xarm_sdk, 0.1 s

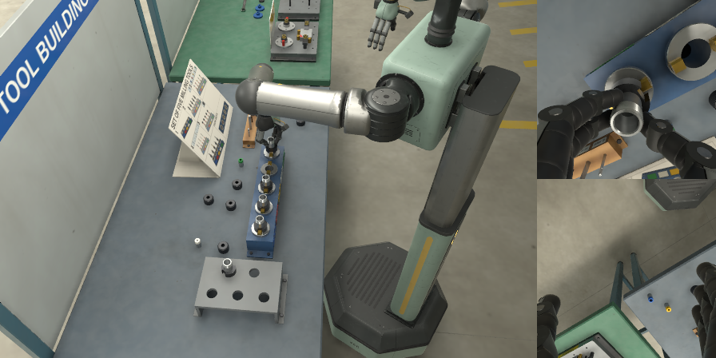R 373 -429 363, 0 0 -100, 0 100 0, 126, tips 0 -75 145, 23 74 147, 0 74 147, -23 74 147. L 551 96 137, 0 -5 -100, 12 99 -5, 16, tips 0 18 144, 23 -12 146, 0 -16 147, -23 -78 145. Base. Camera -229 1071 1346, 42 -51 -75, -81 -59 -5
right.set_servo_cartesian([372.8, -429.2, 362.9, 179.9, -0.1, 180.0])
right.set_gripper_position(850)
right.move_thumb(0.0, -75.3, 145.1)
right.move_index(23.0, 73.6, 146.7)
right.move_middle(0.0, 73.6, 146.7)
right.move_ring(-23.0, 73.6, 146.7)
left.set_servo_cartesian([551.1, 96.4, 136.6, -176.9, 0.3, 172.9])
left.set_gripper_position(108)
left.move_thumb(0.0, 17.7, 144.0)
left.move_index(23.0, -11.9, 145.8)
left.move_middle(0.0, -16.0, 147.0)
left.move_ring(-23.0, -78.0, 144.9)
base.move(0.0, 0.0, 0.0)

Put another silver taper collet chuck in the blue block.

right.set_servo_cartesian([372.6, -429.2, 363.0, 179.9, -0.1, 179.9])
left.set_servo_cartesian([551.5, 96.1, 133.4, -176.9, 0.3, 172.9])
left.set_gripper_position(9)
left.move_thumb(0.0, -12.8, 127.3)
left.move_index(23.0, 10.1, 134.8)
left.move_middle(0.0, 12.9, 132.1)
left.move_ring(-23.0, -78.1, 144.8)
base.move(0.0, 0.1, 0.0)
